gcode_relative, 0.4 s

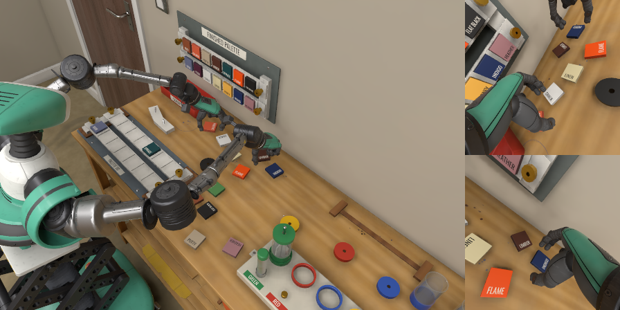R 700 -325 75, 0 1 -100, 100 2 0, 58, tips 15 10 124, 23 83 125, 6 83 125, -10 40 66, -22 39 59. L 665 -88 73, -2 0 -100, -82 57 1, 59, tips 15 -10 125, 24 -84 126, 7 -84 125, -10 -40 66, -22 -39 60. Base. Camera 25 -917 1042, 45 51 -73, 74 -67 -1

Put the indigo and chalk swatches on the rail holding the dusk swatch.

T1 G91 G1 X19.9 Y-25.0 Z-21.0 A0.0 B0.1 C-7.0 S58.0
T2 G91 G1 X22.4 Y-24.9 Z-18.4 A-0.1 B0.0 C11.3 S58.5
